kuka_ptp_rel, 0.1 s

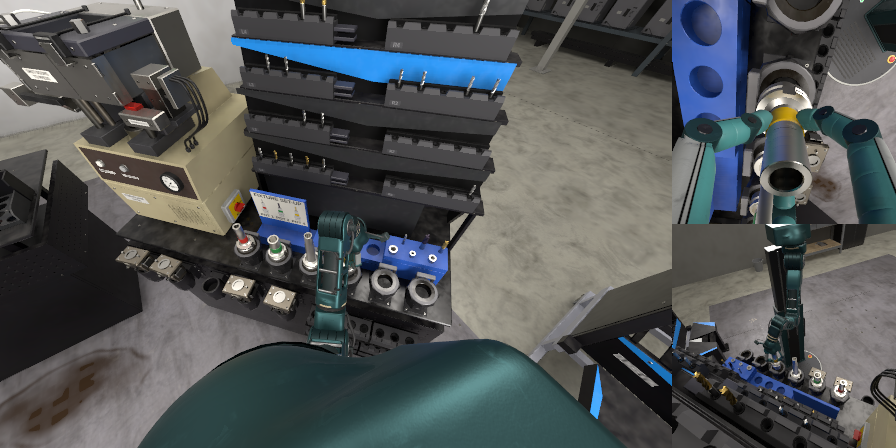R joints 40 18 117 -20 -98 -158, 372 -289 193, 0 0 -100, -32 95 0, 25, tips 0 -20 152, 19 11 153, -18 10 152. Torso joints 845. Base. Head -35 52. Camera 93 -44 835, 50 -35 -79, -57 -82 0

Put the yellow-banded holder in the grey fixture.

PTP_REL {A1 0.05, A2 -0.35, A3 -0.33, A4 0.06, A5 0.66, A6 0.20}
GRIP(10.0)
